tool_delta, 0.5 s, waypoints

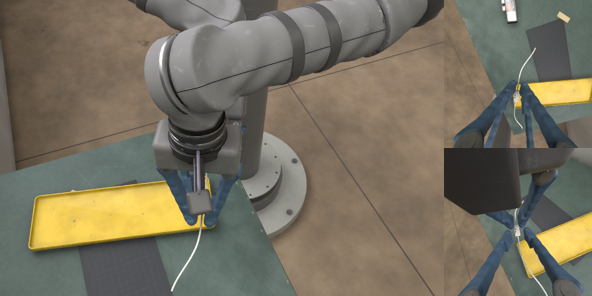R -26 555 344, -7 72 -69, -99 0 11, 28. L -30 543 307, -1 100 -7, -99 0 11, 9. Camera 1505, 0 79 61, 100 0 0

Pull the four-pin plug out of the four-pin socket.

R501499499500500500472 L500499500500500500491
